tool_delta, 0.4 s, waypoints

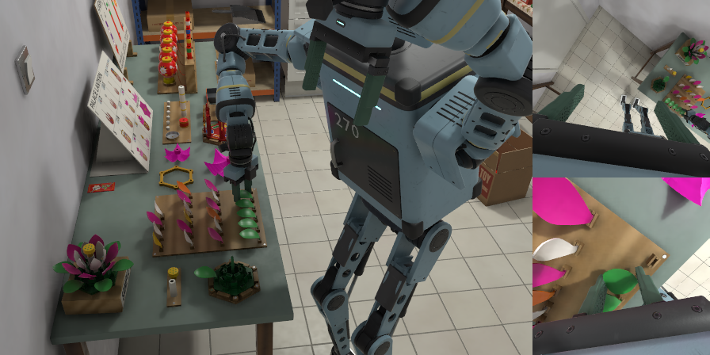R -74 1055 1366, 2 100 -1, 58 -1 81, 44. L 97 374 705, -18 98 -11, -52 0 85, 110. Base. Camera 1084, 0 59 81, 100 0 0

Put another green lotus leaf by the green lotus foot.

R498496472500500500490 L500500500500499500500 B500500500
